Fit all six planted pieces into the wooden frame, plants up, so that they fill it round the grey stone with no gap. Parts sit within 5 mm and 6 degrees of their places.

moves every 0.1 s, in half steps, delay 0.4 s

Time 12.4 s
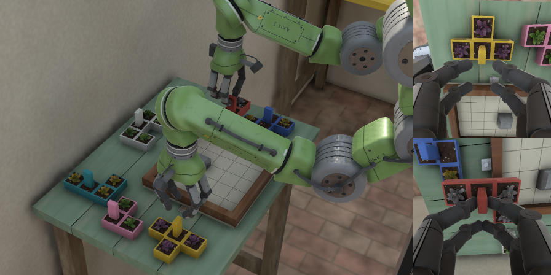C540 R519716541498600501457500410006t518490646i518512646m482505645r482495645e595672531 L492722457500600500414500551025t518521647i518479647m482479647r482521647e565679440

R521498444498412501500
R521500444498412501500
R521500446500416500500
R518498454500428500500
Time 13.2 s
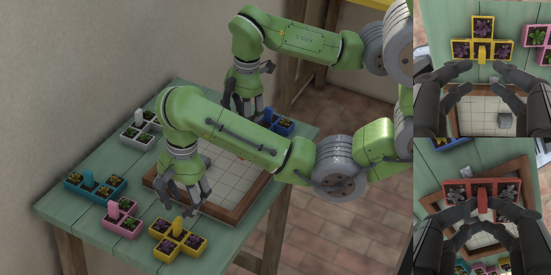C540 R527717518498600498573500432006t518490646i518512646m482505645r482495645e603668528 L492721457500600500414500551025t518521647i518479647m482479647r482521647e565679440

R503520501
R502510499498500501500
hold
hold
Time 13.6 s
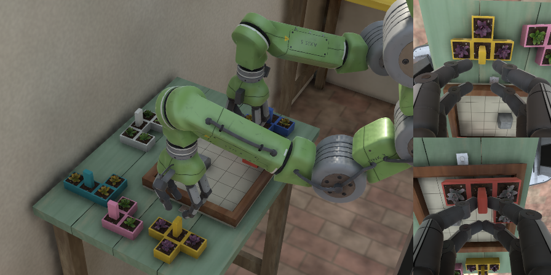C540 R528719514499600497586499449006t518490646i518512646m482505645r482495645e604669528 L492721457500600500414500551025t518521647i518479647m482479647r482521647e565679440

hold
R502500499
R502502499501502497500
hold
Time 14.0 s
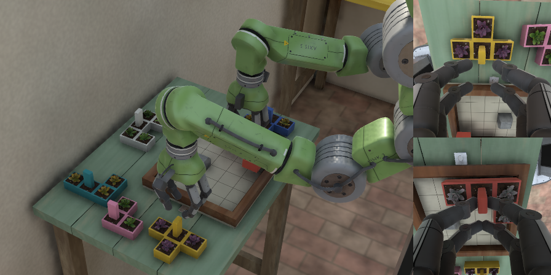C540 R528721513498600496586499449006t518490646i518512646m482505645r482495645e604670528 L492721457500600500414500551025t518521647i518479647m482479647r482521647e565679440

R501500497501500497500
R503502497
R504506499499500498500
R503510501
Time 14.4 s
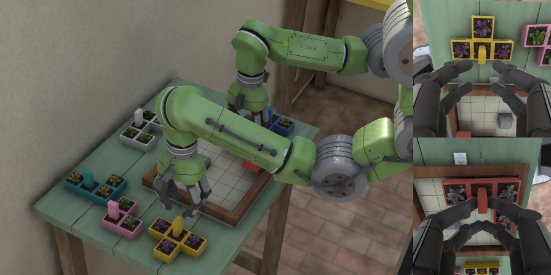C540 R528722513500600496586499449006t518490646i518512646m482505645r482495645e604670527 L492721457500600500414500551025t518521647i518479647m482479647r482521647e565679440

R503512501
R502512499
R502510499
R502510499
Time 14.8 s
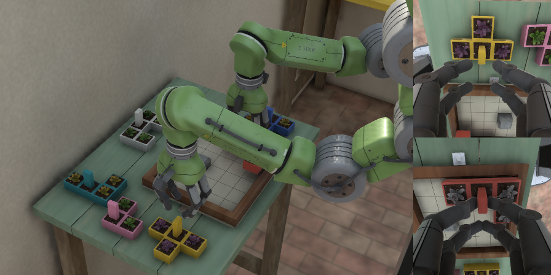C540 R528723513501600496586497449006t518490646i518512646m482505645r482495645e603670527 L492721457500600500414500551025t518521647i518479647m482479647r482521647e565679440

R502510499
R502508499
R503508501
R503510501
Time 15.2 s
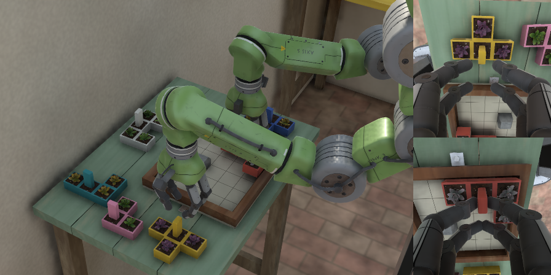C540 R528726513501600496586497449006t518490646i518512646m482505645r482495645e603671527 L492721457500600500414500551025t518521647i518479647m482479647r482521647e565679440

R503512501
R502510499
R502506499
hold
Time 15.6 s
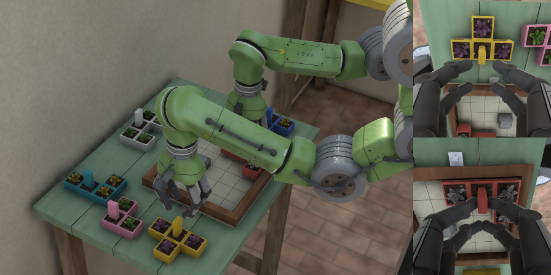C540 R528728513501600496586497449006t518490646i518512646m482505645r482495645e604672527 L492721457500600500414500551025t518521647i518479647m482479647r482521647e565679440

hold
Rt500510496i500484494m500487494r500513494
R503498501t500502499i500497499m500498499r500502499
Rt500499500i500501500m500501500r500499500
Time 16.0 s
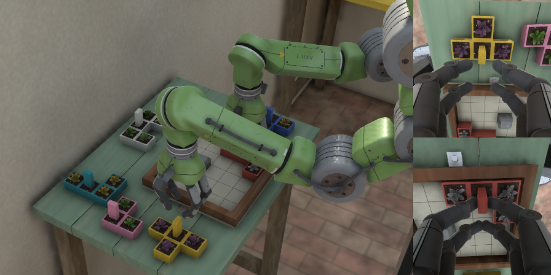C540 R528730513501600496586497449006t518490646i518512646m482505645r482495645e604673527 L492721457500600500414500551025t518521647i518479647m482479647r482521647e565679440

Rt500499500i500501500m500501500r500499500
Rt500498500i500502500m500502500r500498500
R503498501t500498500i500502500m500502500r500498500
R508486510t500492499i500507499m500510500r500490500
R514470523t500488500i500512500m500516501r500484501
R525454548503504501500t500489500m500516501r500484501
R538448572i500507500
R545462588504506499500
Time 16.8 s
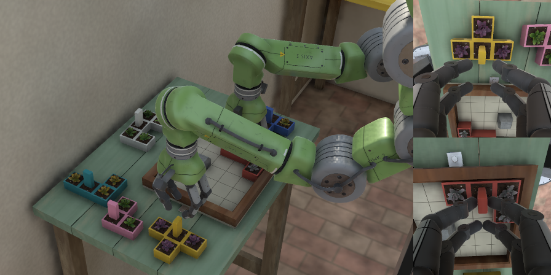C540 R528729513501600496586497449013t518486647i518515647m482508646r482492646e604673528 L492722457500600500414500551025t518521647i518479647m482479647r482521647e565679440

R548484596504506499500
R547500594504504499500m500501500r500499500
R542508585504504501500
R531512559
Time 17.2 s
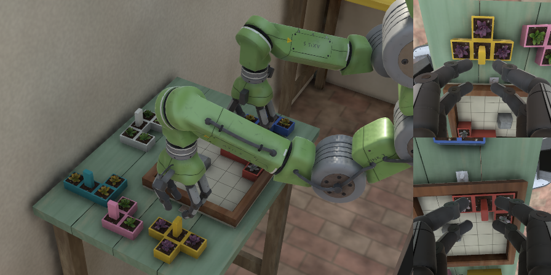C540 R534720525500600497585499447035t518475647i518526647m482524647r482476647e611669529 L492722457500600500414500551025t518521647i518479647m482479647r482521647e565679440

R519512536
R510508518502502499500
hold
hold
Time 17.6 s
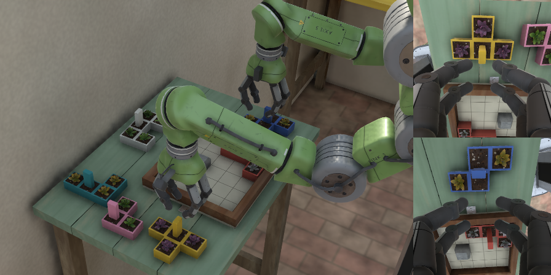C540 R542720543500600499583500444036t518474647i518526646m482526647r482474647e618668528 L492721457500600500414500551025t518521647i518479647m482479647r482521647e565679440

hold
R502512499502498499500t500505500i500495500m500495500r500505500
R501524497
R501534497500498500500t500505500m500495500r500505500
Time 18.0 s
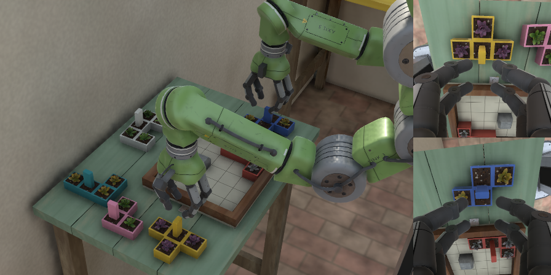C540 R544722546500600500582500443036t518474647i518526646m482526647r482474647e619669528 L492721457500600500414500551025t518521647i518479647m482479647r482521647e565679440

R502540499t500505500i500495500m500495500r500505500
R502534499t500505500i500495500m500495500r500505500
R502524499t500505500i500495500m500495500r500505500
R502510499t500501500i500495500m500495500r500505500
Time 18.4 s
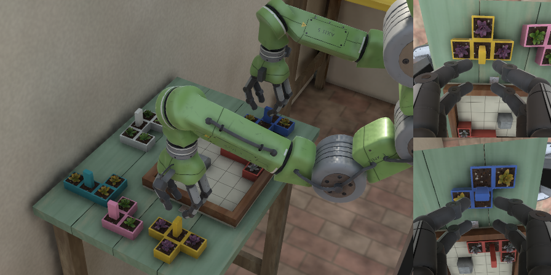C540 R544726546500600500583500444027t518479647i518522646m482521647r482479647e619670528 L492721457500600500414500551025t518521647i518479647m482479647r482521647e565679440

Rt500499500i500500499m500495500r500505500
Ri500501500m500495500r500505500
R502500499i500501500m500495500r500505500
Rm500495500r500505500
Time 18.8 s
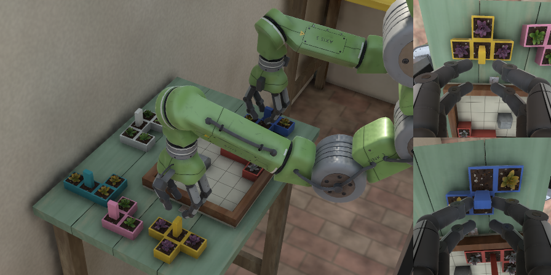C540 R544732546500600500583500444019t518483647i518519647m482516647r482484647e619672528 L492721457500600500414500551025t518521647i518479647m482479647r482521647e565679440

Rm500495500r500505500
Rm500494500r500505500
Rt500501499i500498499m500499499r500501499
Rt500508497i500489496m500490495r500510495
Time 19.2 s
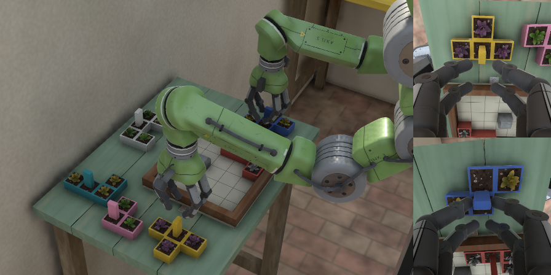C540 R544732546500600500583500444021t518482647i518519647m482511647r482489647e619672528 L492721457500600500414500551025t518521647i518479647m482479647r482521647e565679440

Rt500505500i500495500m500497500r500503500
Rt500502500i500496499m500496499r500504499
Rt500508497i500487495m500487494r500512494
R502498499t500514493i500477489m500478487r500522487
R502484499t500516492i500476489m500477486r500523486
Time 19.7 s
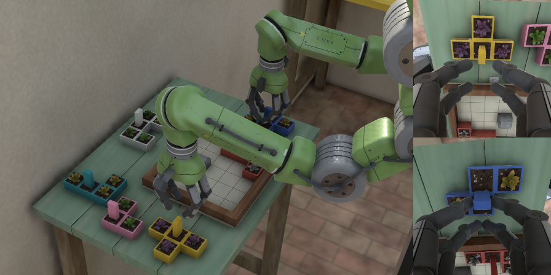C540 R544732546500600500583500444018t518484647i518518647m482507647r482493647e619672528 L492721457500600500414500551025t518521647i518479647m482479647r482521647e565679440

R499462498500502500500t500517493m500476487r500523487
R494432483500514500500i500476490
R486410467502530499500t500516493
R473408442502550499500
R462420422500568500500
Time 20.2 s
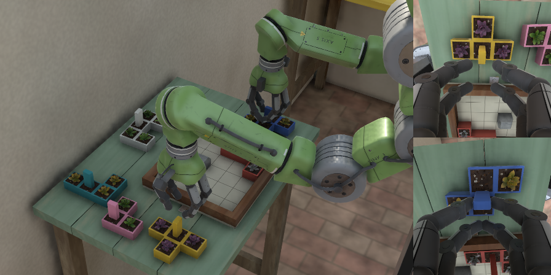C540 R544730546500600500583500444016t518485646i518517646m482505646r482495646e619671528 L492721457500600500414500551025t518521647i518479647m482479647r482521647e565679440

R456450411498580501500e449484501 Le500502500
R455480408500584500500
R457496407499586498500
R455498406498586501500e439508483
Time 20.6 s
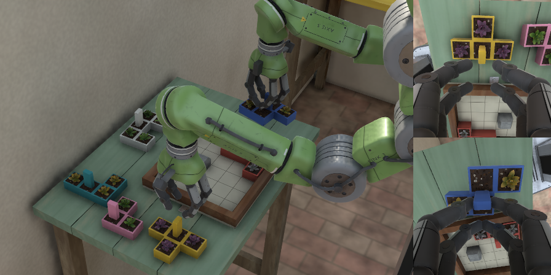C540 R540713537500600501565501424016t518485646i518517646m482505646r482495646e613667529 L492721457500600500414500551025t518521647i518479647m482479647r482521647e565679440

R455498408498584501500e442504478
R458502411498580501500e442500474
R465514423498570501500e451504475
R473528440498554501500 Le500492500
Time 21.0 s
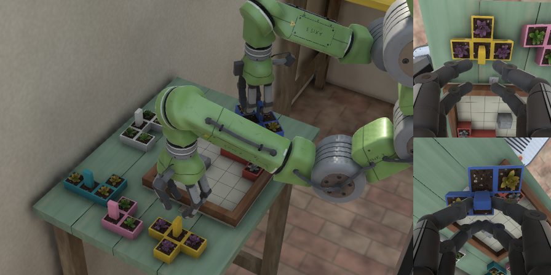C540 R530708519501600501511501401016t518485646i518517646m482505646r482495646e602667527 L492721457500600500414500551025t518521647i518479647m482479647r482521647e565679440

R486546465498532501500
R495556487499514503500
R502550499
R503532501
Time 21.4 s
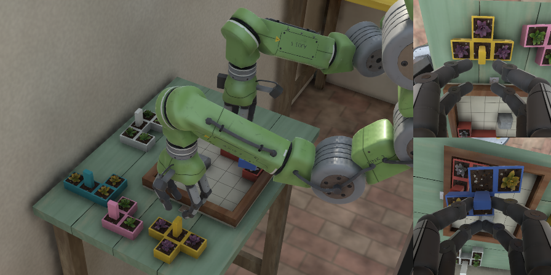C540 R522710501502600501458502409016t518485646i518517646m482505646r482495646e591668522 L492722456500600500414500551025t518521647i518479647m482479647r482521647e565679440

R503516501
R503504501500500500500
hold
hold
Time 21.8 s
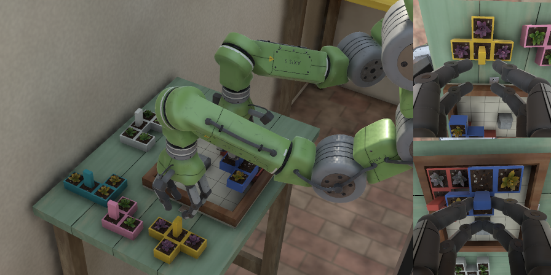C540 R520720498501600500449501414016t518485646i518517646m482505646r482495646e591674521 L492721456500600500414500551025t518521647i518479647m482479647r482521647e565678440

hold
R501502504498500501500
R500504506
R500506506498502501500
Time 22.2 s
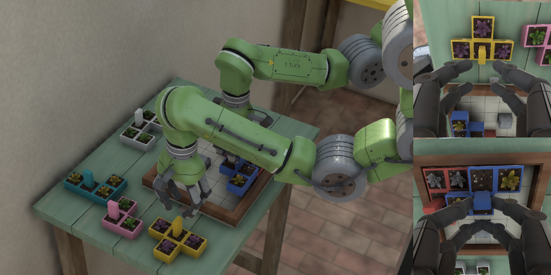C540 R520722498501600501449501414016t518485646i518517646m482505646r482495646e592674522 L492721456500600500414500551025t518521647i518479647m482479647r482521647e565678440

R501508504
R503510501
R504510499
R502510499
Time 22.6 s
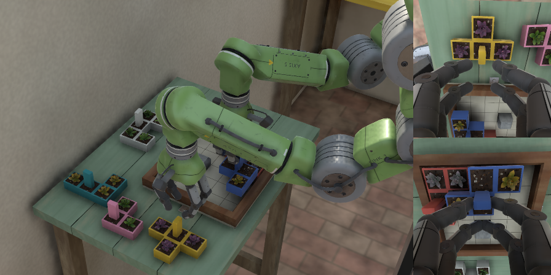C540 R520723499501600500449500414016t518485646i518517646m482505646r482495646e592674522 L492721457500600500414500551025t518521647i518479647m482479647r482521647e565678440

R502510499
R503510501
R503510501
R503510501
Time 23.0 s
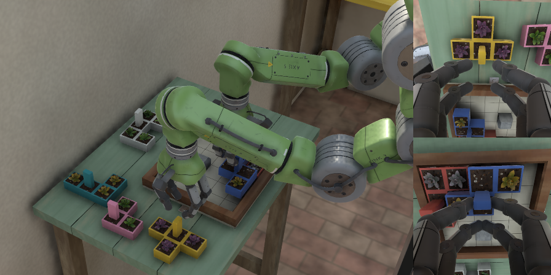C540 R520725499501600499449500414016t518485646i518517646m482505646r482495646e592676522 L492722457500600500414500551025t518521647i518479647m482479647r482521647e565678440

R502510499
R502510499
R503510501
hold
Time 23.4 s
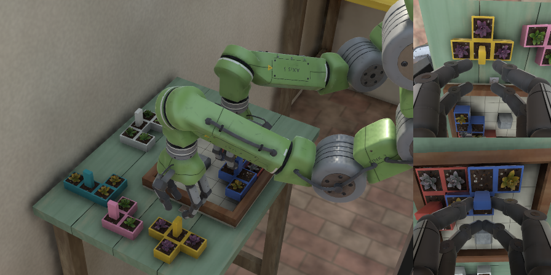C540 R520728499501600499449500414016t518485646i518517646m482505646r482495646e592677522 L492722457500600500414500551025t518521647i518479647m482479647r482521647e565678440

hold
hold
hold
hold
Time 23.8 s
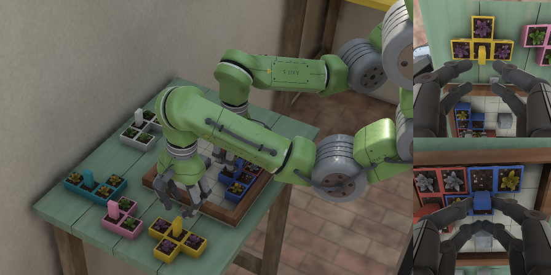C540 R520730499501600499449500414016t518485646i518517646m482505646r482495646e592677522 L492722456500600500414500551025t518521647i518479647m482479647r482521647e565678440

R503500501
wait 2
Rt500508497i500487495m500488494r500512494
Rt501500500i500499500m500499500r500501500
Rt500499500i500501500m500501500r500499500
Rt500499500i500502500m500501500r500499500
Rt500498500i500502500m500502500r500498500
R503496501t500498500i500502500m500502500
R502484499t500491500i500508500m500512500r500487500
R499470503t500490500i500510500m500518500r500483500
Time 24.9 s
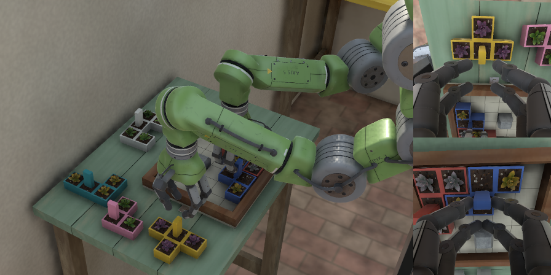C540 R520730499501600499449500414020t519482646i518519646m482507647r482492646e593677522 L492722457500600500414500551025t518521647i518479647m482479647r482521647e565678440

R484452514501498502500t500493500i500507500
R464442531503498503500t500499500i500502500
R436456552505498507500i500498500r500496500
R412480569505498509500i500498500
R399494580506498511500r500499500
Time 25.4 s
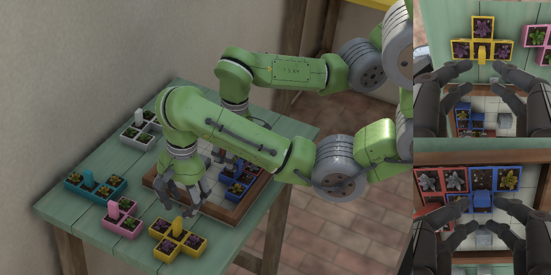C540 R520726499501600499449500414037t519474647i518527647m482519647r482481646e591675522 L492721456500600500414500551025t518521647i518479647m482479647r482521647e565678440

R395498583506498511500
R395498583506498513500
R394498585506498513500
R394498585507498514500
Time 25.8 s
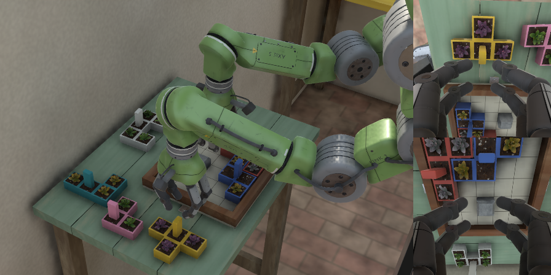C540 R505719511496600502450500413036t519474647i518526647m482526647r482475646e579671523 L492721456500600500414500551025t518521647i518479647m482479647r482521647e565678440

R396498585507496514500
R400500579506496513500
R410504571506498511500
R436508552503500509500
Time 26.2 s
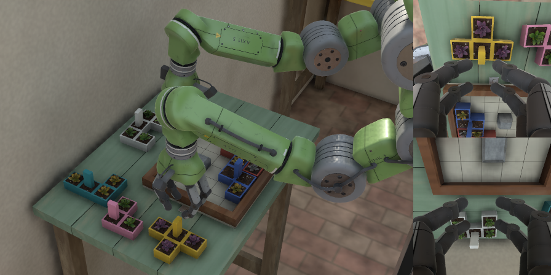C540 R482719528490599506451500413036t519474647i518526647m482526647r482474646e563666528 L492722457500600500414500551025t518521647i518479647m482479647r482521647e565678440

R462510530503500508500
R486506513
hold
hold
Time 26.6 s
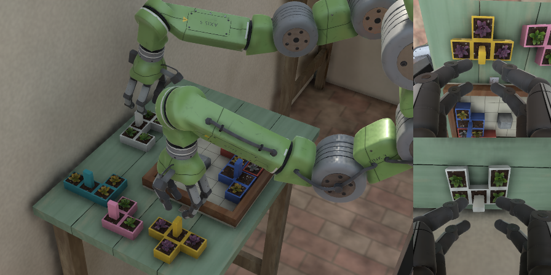C540 R462720544483598510453501412036t519474647i518526647m482526647r482474646e549657533 L492722457500600500414500551025t518521647i518479647m482479647r482521647e565678440

hold
R502512499501500502500t500503500i500497500m500497500r500503500
R500524500t500505500i500495500m500495500r500505500
R502536499t500505500m500495500
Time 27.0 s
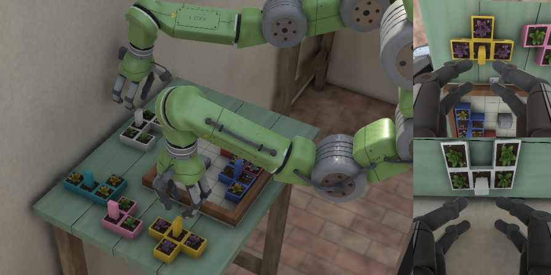C540 R458721547481598511453500412036t519474647i518526647m482526647r482474646e548656534 L492721457500600500414500551025t518521647i518479647m482479647r482521647e565678440

R502538499499498503500t500505500i500495500m500495500r500505500
R502532499t500505500i500495500m500495500r500505500
R504522501t500505500i500495500m500495500r500505500
R504510501t500499500i500495500m500495500r500505500
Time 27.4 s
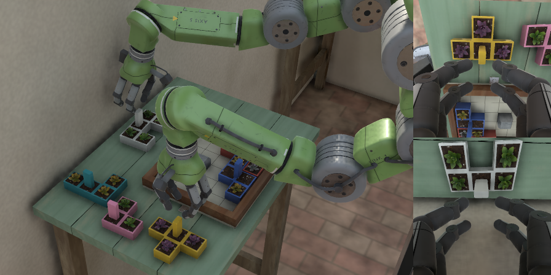C540 R458724547480597511453500412030t519478647i518523647m482523647r482477646e548657534 L492722457500600500414500551025t518521647i518479647m482479647r482521647e565678440

Rt500498500i500499500m500495500r500505500
Rm500495500r500505500
R502500499i500501500m500495500r500505500
Rm500495500r500505500
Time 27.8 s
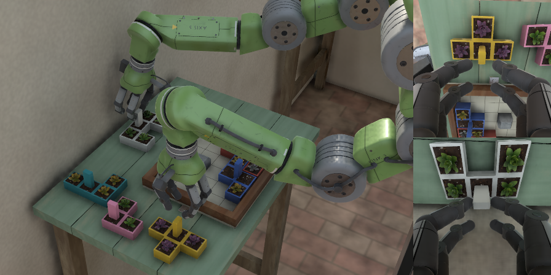C540 R458731547479597510454500411020t519483647i518518647m482517647r482483646e548658534 L492721457500600500414500551025t518521647i518479647m482479647r482521647e565678440

Rm500495500r500505500
Rm500494500r500505500
Rm500494500r500505500
Rt500503499i500495498m500496498r500504498
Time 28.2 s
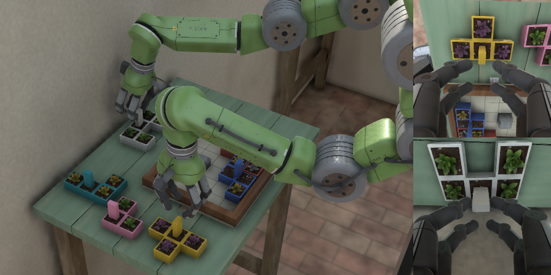C540 R458731547479597510454500411022t519480647i518518647m482512647r482488647e547658534 L492722457500600500414500551025t518521647i518479647m482479647r482521647e565678440

Rt500511497i500485495m500488494r500512494
R504496501t500505500i500495500m500498499r500503500
Rt500504499i500495499m500493498r500506498
Rt500509496i500486494m500484493r500515493
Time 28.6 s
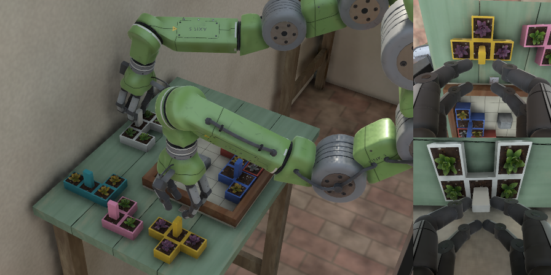C540 R458731547479597510454500411022t519480647i518518647m482507647r482493647e547658534 L492721457500600500414500551025t518521647i518479647m482479647r482521647e565678440

Rt500516492i500476488m500475486r500524486
Ri500476488m500475485
Rt500517493i500476489m500475485r500525486
R506488498500496500500m500475486
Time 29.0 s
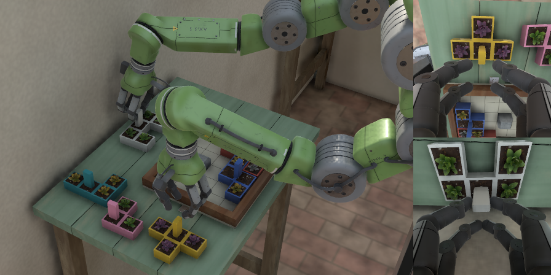C540 R458731547479597510454500411018t519482647i518516647m482505647r482494647e548658534 L492722457500600500414500551025t518521647i518479647m482479647r482521647e565678440

R511472494500488500500
R523450486500468500500
R538428474499446498500
R551428465499428498500e544508498 Le496502501
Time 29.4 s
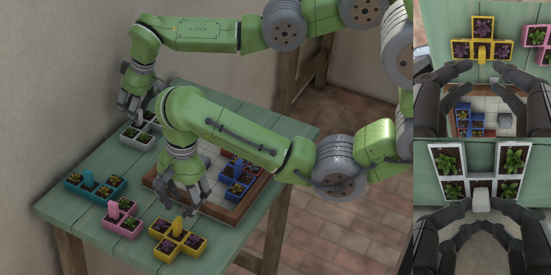C540 R458730547479597510455500411016t519483646i518515646m482504646r482494646e548658534 L492722457500600500414500551025t518521647i518479647m482479647r482521647e565678439

R556450459501418497500
R557476457501412496500
R557492457501410496500
R555498458499410496500
